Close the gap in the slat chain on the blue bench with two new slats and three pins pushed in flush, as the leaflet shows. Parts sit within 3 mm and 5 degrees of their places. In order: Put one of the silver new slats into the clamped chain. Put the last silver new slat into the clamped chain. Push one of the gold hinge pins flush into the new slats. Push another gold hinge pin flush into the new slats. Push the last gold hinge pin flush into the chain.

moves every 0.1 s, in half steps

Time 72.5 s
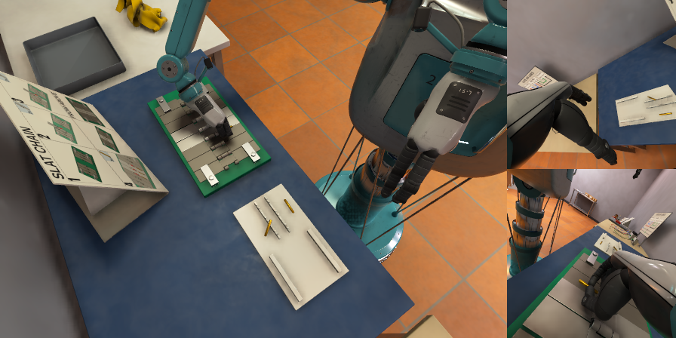C560 R475668378525597501554487417000t518537606i519553608m507545563e482573427 L553592307500600500549500587096t515512623i521394624m504394625e611556273

R494514512500500502500
hold
R500506502
hold
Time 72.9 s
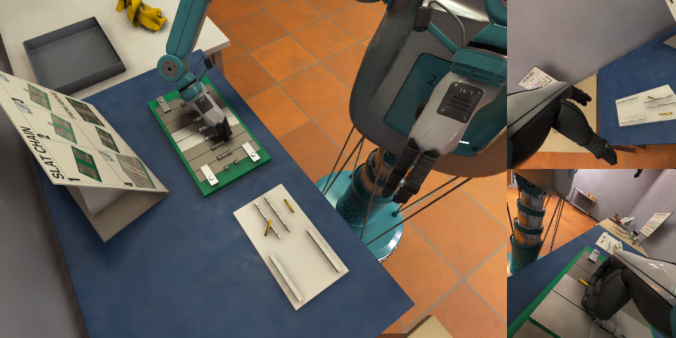C560 R475669379525597501554487417000t518538606i519553608m507545563e483574428 L553592307500600500549500587096t515512623i521394624m504394625e611556273

hold
hold
R500502500500498500500
R498498500500496500500
R496498498500492500500
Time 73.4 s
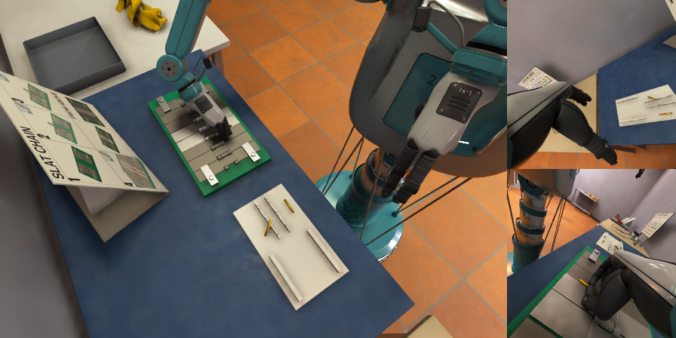C560 R474669379524597502556488418000t518537606i519553608m507545563e482574428 L553592307500600500549500587096t515512623i521394624m504394625e611556273

R494500498500490498500
R492500496
R492502496500498500500
R494502494
